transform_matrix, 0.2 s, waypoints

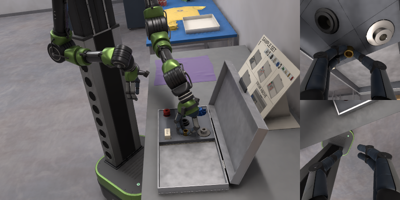R 252 -119 132, 0 -1 -100, 44 -90 1, 36, tips 0 -27 145, 12 26 147, -12 26 147. L 542 -125 45, -6 -13 -99, 100 3 -6, 12, tips 0 14 144, 12 -15 146, -12 -13 146. Base. Camera 1095 -836 778, -61 59 -53, 74 66 -12
right matrix: 0.899 0.438 0.000 0.252 0.438 -0.899 -0.008 -0.119 -0.003 0.008 -1.000 0.132; gripper: 0.036; thumb: 0.000 -0.027 0.145; index: 0.012 0.026 0.147; middle: -0.012 0.026 0.147
left matrix: -0.035 0.998 -0.060 0.542 0.991 0.027 -0.127 -0.125 -0.126 -0.064 -0.990 0.045; gripper: 0.012; thumb: 0.000 0.014 0.144; index: 0.012 -0.015 0.146; middle: -0.012 -0.013 0.146
base: 0.000 0.000 0.000

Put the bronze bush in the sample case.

right matrix: 0.899 0.438 0.001 0.252 0.438 -0.899 -0.010 -0.119 -0.003 0.009 -1.000 0.132; thumb: 0.000 -0.027 0.146; index: 0.012 0.026 0.146
left matrix: -0.034 0.998 -0.060 0.542 0.991 0.026 -0.128 -0.125 -0.126 -0.064 -0.990 0.045; gripper: 0.000; thumb: 0.000 0.005 0.141; index: 0.012 -0.005 0.143; middle: -0.012 -0.005 0.142
